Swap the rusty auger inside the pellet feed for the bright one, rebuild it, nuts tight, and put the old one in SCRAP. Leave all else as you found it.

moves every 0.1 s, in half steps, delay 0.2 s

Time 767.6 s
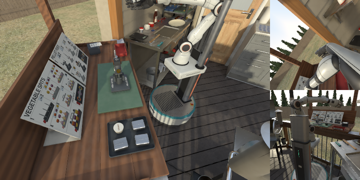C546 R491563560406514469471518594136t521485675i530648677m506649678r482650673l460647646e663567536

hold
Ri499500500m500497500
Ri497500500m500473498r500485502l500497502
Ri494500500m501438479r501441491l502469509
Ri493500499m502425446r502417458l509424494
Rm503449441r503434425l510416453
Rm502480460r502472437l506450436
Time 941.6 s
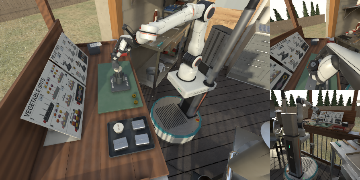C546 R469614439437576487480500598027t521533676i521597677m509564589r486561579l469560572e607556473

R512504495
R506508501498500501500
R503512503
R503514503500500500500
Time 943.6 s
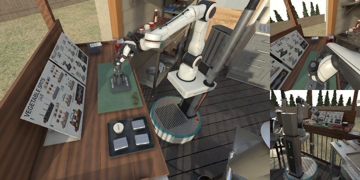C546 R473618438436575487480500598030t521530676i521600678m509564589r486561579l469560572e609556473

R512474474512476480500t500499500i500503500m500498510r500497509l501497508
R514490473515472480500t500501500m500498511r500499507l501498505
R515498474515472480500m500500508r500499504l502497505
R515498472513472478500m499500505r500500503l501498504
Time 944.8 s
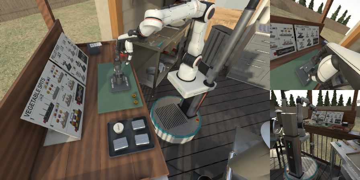C546 R484611419486599492427495569033t521529676i521604678m509562605r486557593l469556585e603557468

R520512465510468487500
R523520462507464489500
R526528460505464493500
R526532460502464499500
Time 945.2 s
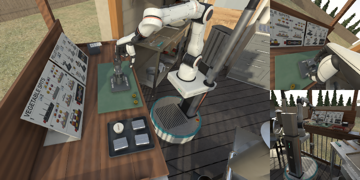C546 R488613412497600499414499551033t521529676i521604678m509562605r486557594l470556585e601558466

R528536458500462500500
R529536460497462500500
R529536460496462501500
R529538460496462501500
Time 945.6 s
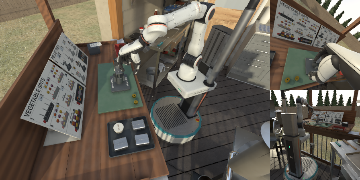C546 R494621403500600501403500525033t521529676i521604678m509562605r486557594l470556585e605557468

R528544458497464500500
R526554460497464500500
R523574465497468500500
R519592473496476501500
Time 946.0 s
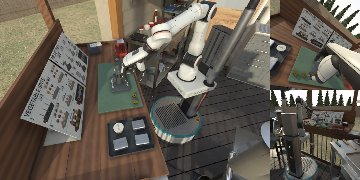C546 R500630393501600501400501497033t521529676i521604678m509562605r486557594l470556585e608556470

R513606484496484501500
R506606495
R503584500
R503560503
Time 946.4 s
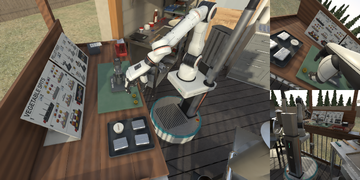C546 R503651388501600501402501480033t521529676i521604678m509562605r486557594l470556585e605557468

R503528503
R501510504
hold
hold
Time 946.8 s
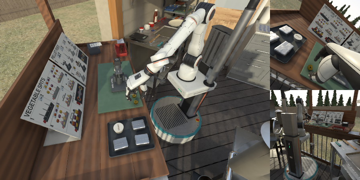C546 R503662388500600500402500481033t521529676i521604678m509562605r486557594l470556585e604557466

hold
R500516500t500503500i500498500
R500532500501498502500t500508500i500492500
R500538500t500512500i500489500
R500530500t500511500i500488500
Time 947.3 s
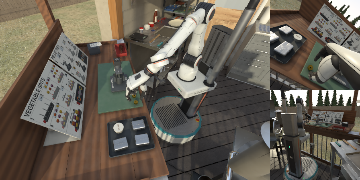C546 R503664388500600500402500481030t521530676i521603678m509562605r486557594l470556585e603558465

R500516503t500510500i500488500
Rt500502500i500496500
R501504504t501505498i501495498m500500499r500501498l500500499
R500504503t501511497i501491497m500499495r500500496l500500496
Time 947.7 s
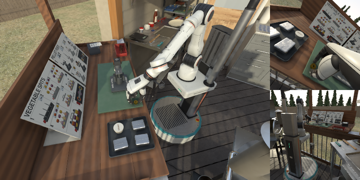C546 R503669387500600500402500480012t521541677i522588678m509562605r486557594l470556585e601558464

Rt502515496i502488496r500500496l501500496
Ri501490497m500500495r500500496l501501496
Rm500500495r500500496l501501496
Rr500500496
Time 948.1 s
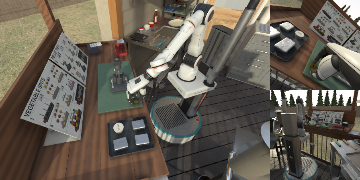C546 R503669387500600500402500480010t521542676i522585677m509561601r486557590l470556581e601558464

Ri502490497m500500496r500501496l500501497
Rm500500496r500501496l500501497
hold
Rt502515496m500500496r499501496l500501497
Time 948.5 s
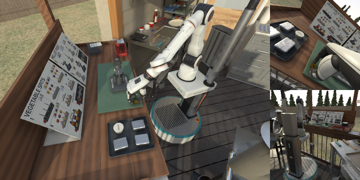C546 R503669387500600500402500480010t521542676i523585677m509562595r486557585l470557577e601558464

hold
R500496503m500501497r499502498l500501498
R500472503
R500440503m500502498r500502499
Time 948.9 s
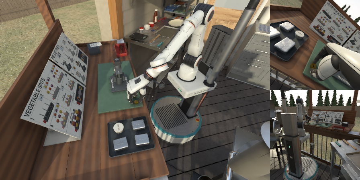C546 R503669387500600500402500480010t521543676i523586677m510562590r486559580l469559573e601558464

R500408503
R501394504
R501388510
R498388520
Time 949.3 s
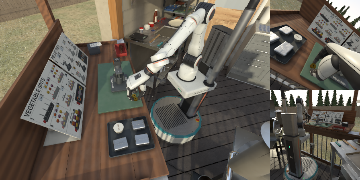C546 R503655387499600500402499480010t521543676i523586677m510564589r486560580l469559573e606557468

R492396538502500499500
R488406557
R483422577
R478436592
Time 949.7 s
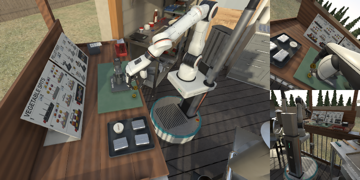C546 R502633393499600500402499480010t521543676i523586677m510564588r486560580l469559573e611556474

R475454601
R476468606
R476476606
R475476604
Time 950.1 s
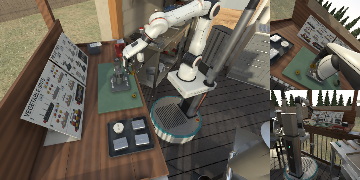C546 R497620412500600499402500480010t521543676i523586677m510564588r486560580l469559573e618555480

R475476607
R474476606
R458480600
R441488586t503514497i501489497r499501499
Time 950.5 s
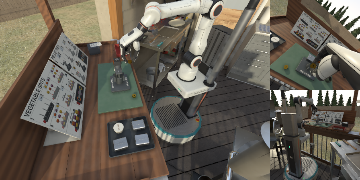C546 R492615435500600499402500480010t521543676i523586677m510564588r486560580l469559573e621555481

R419502562
R409514537
R423528520
R452536509
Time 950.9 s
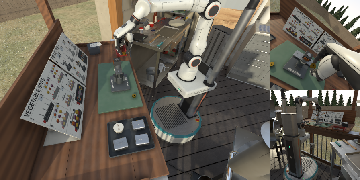C546 R477614451500600499402500480010t522544676i522587678m510564588r485561579l469559572e608556478

R481524503
hold
hold
R503498500
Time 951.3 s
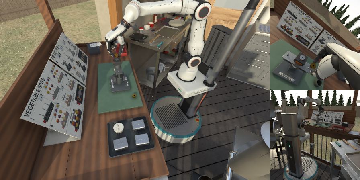C546 R468620454501600500402501480010t522544676i522587678m510564588r485561579l469559572e602557478

hold
hold
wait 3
R502498499
hold
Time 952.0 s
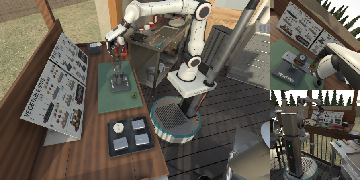C546 R468620453500600500402500480010t522544676i522587678m510564588r485561579l469559572e603556478

hold
hold
R502514499
R500530497
R500532497
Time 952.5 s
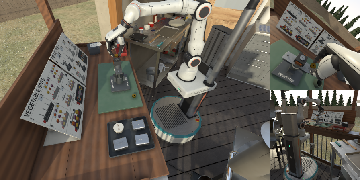C546 R468620453500600500402500480010t522544676i522587678m510564588r485561579l469559572e602557478

R502524499
R502520499
R501518502
R501512502
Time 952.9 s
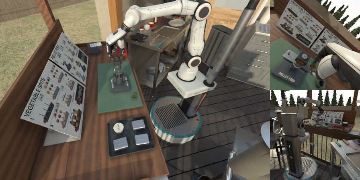C546 R468626452500600500402500480010t522544676i522587678m510564588r485561579l469559572e602557478

hold
hold
Rt501510497i501491497
Rt500503499i500497499
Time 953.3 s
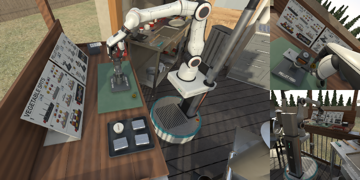C546 R468629452500600500402500480013t521542676i522588678m510564588r485561579l469559572e602557478

Rt500499500i500501500
Rt500499500i500501500
Rt500499500i500502500
Rt501498500i500502500
Rt501495500i500506500m500499502r500499502l500499502
Rt500491500i500510500m500500503l500499504
Rt499493500m499498510r500498508l501498504
Rm499501510r500498506l501498508
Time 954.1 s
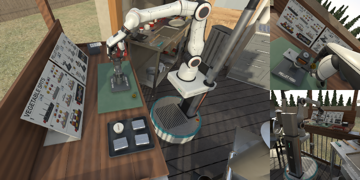C546 R468629452500600500402500480024t522534676i522597677m510563591r485560582l468558575e602557478

R506498498m499500509r500499503
R529496478m500499507r500500503l500501504
R550494469i499500500r500500503l501500502
R531494516503498500500m500500503l501500502
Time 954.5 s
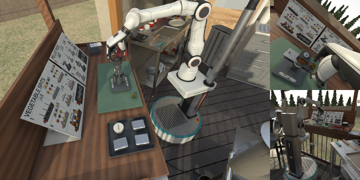C546 R470629451500600500402500480027t521532676i522600678m509562602r485558588l469556582e604556478

R494498565r500500503
R461502538i499498500r500500503l501499501
R456502479i500492499
R500498448i500497500r500499502
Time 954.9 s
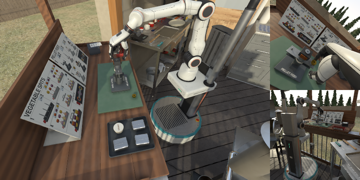C546 R470628456500600500402500479028t521532676i521602678m509562605r486558592l469556584e605556478

R549498462i500499500
R542496525
R501498570498500501500
R460502539
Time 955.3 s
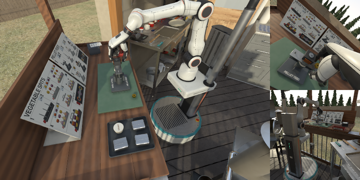C546 R474628450499600501402500479028t521532676i522602678m509562605r486557594l470555584e608556478

R455502478i499491499
R500500448
R549498465i500499500
R542494525
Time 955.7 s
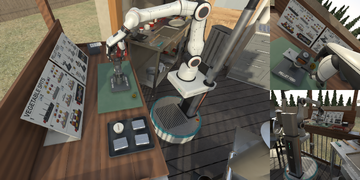C546 R469629450501600501402501479027t521532676i521600678m509562605r486557594l470555584e602557477

R500496568
R460502536
R454502479i499491499
R500500448i499497499
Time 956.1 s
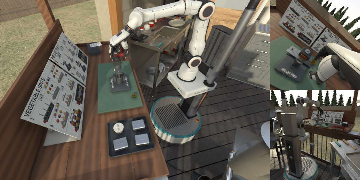C546 R469628454500600500402500479028t521532676i522601678m509562605r486557594l470555584e605556478

R550500466i500499500
R542496525
R498498569
R460502536
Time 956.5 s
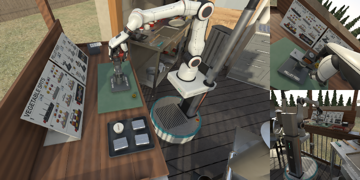C546 R474628450499600501402499479029t521532676i522603679m509562605r486557594l470555584e608556478

R455502478i499491499
R500500448i499497499
R549500465i500499500
R542496525i500501500
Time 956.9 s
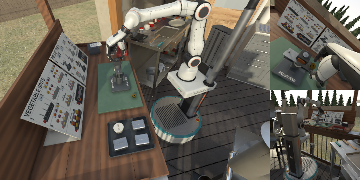C546 R469629450501600501402501479027t521532676i521599678m509562605r486557594l470555584e602557477

R500496568
R458502537
R454502479i499491499
R500500448
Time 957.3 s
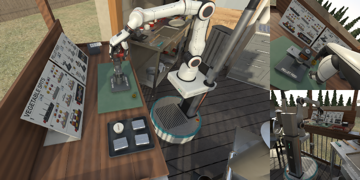C546 R470628455500600500402500479029t521532676i521603678m509562605r486557594l470555584e605556478

R550498463i500499500
R542496525
R498498569
R458502537
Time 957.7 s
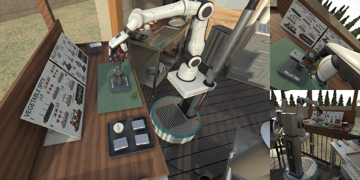C546 R474628450499600501402499479029t521532676i522603679m509562605r486557594l470555584e608556478

R454502479i499491499
R500500448i500497499
R550500463i500499500
R543496524
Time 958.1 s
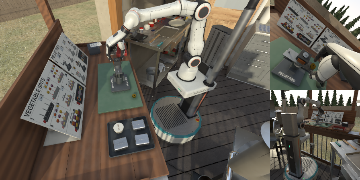C546 R468629450501600501402501479027t521532676i521600678m509562605r486557594l470555584e602557477

R498498569
R458502537
R454502479i499491498
R502500449i499497499
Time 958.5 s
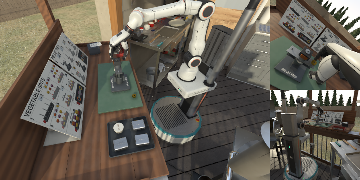C546 R469628454500600500402500479028t521532676i522601678m509562605r486557594l470555584e604556478

R550500466i500499500
R542496525i500501500
R498496569
R458502537
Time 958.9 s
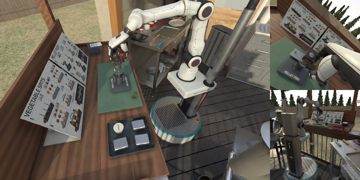C546 R474628450499600501402499479029t521532676i522603678m509562605r486557594l470555584e608556478

R455502478i499491499
R500500448i500497500
R549500465
R540496523
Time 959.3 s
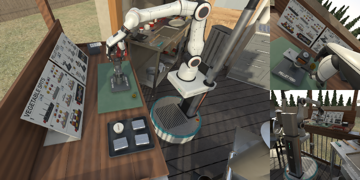C546 R470629448501600501402501479027t521532676i521600678m509562605r486557594l470555584e602557477

R501498570
R468502543i499498500
R465502490i499492499
R477500470
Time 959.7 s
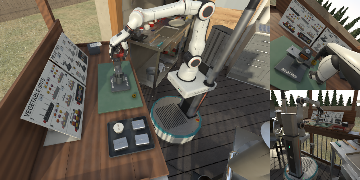C546 R471629456500600500402500479028t521532676i522602678m509562605r486557594l470555584e605556478

Ri500499500
hold
hold
hold
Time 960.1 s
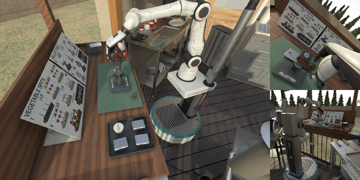C546 R468629452500600501402500479028t521532676i522601678m509562605r486557594l470555584e602557478

R527498483
R549496475
R532496520498500501500
R496498566
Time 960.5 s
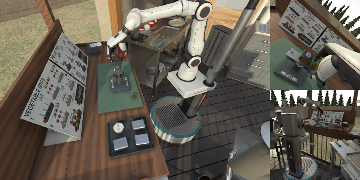C546 R473629449500600501402500479028t521532676i522601678m509562605r486557594l470555584e606556478

R461500538
R455500478i499492499
R500500448502502499500i499498499
R550500463i500499500
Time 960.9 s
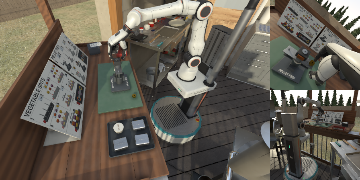C546 R467628453500600499402500479028t521532676i521601678m509562605r486557594l470555584e602557478

R542496525
R501496570
R460502539
R454502476i499492498
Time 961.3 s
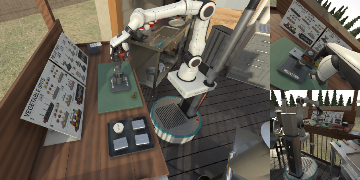C546 R471628456499600500402499480029t521532676i522603679m509562605r486557594l470555584e607556479

R500500448i499498499
R550500463
R542496525
R500498568
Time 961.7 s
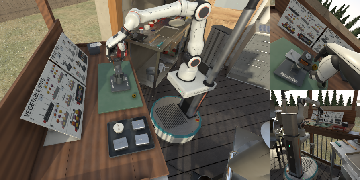C546 R474629449500600500402500480027t521532676i521600678m509562605r486557594l470555584e606556478

R460502539
R454500476i500492499
R499500446i500498500
R549500465
